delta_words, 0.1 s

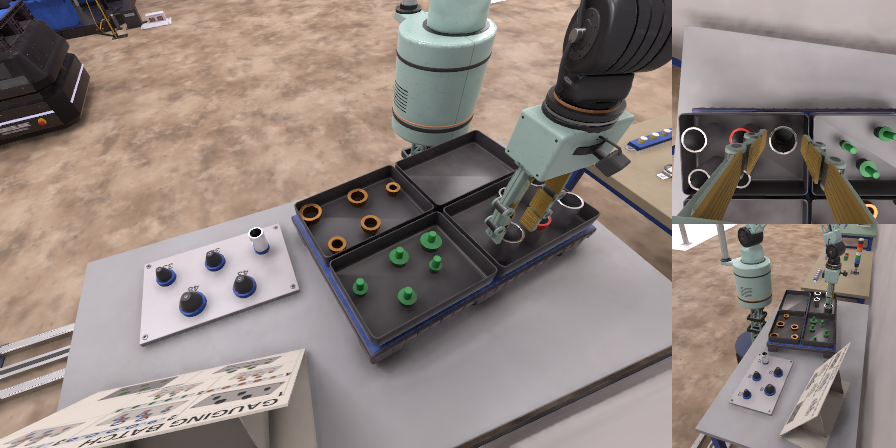R 313 495 393, 0 100 0, -94 0 -33, 68. Base. Camera 666, -6 77 64, 100 7 0

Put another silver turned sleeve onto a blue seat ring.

R down 16 away 1 tipaway 0 B500500500
